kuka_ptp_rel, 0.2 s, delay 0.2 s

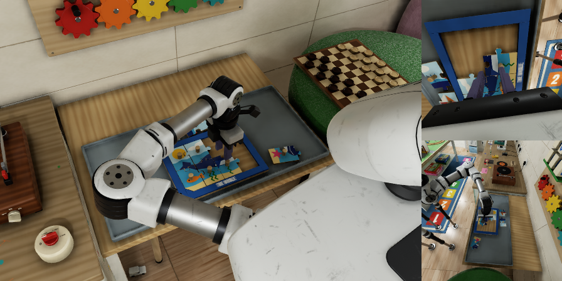R joints -48 98 90 123 82 86 17, 632 -96 787, -1 0 -100, -100 2 1, 32. Torso joints 501. Base. Camera 94 321 1635, 53 -37 -76, -55 -83 2

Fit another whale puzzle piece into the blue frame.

PTP_REL {A1 3.98, A2 -0.76, A3 0.69, A4 -9.54, A5 0.50, A6 0.77, A7 13.01}
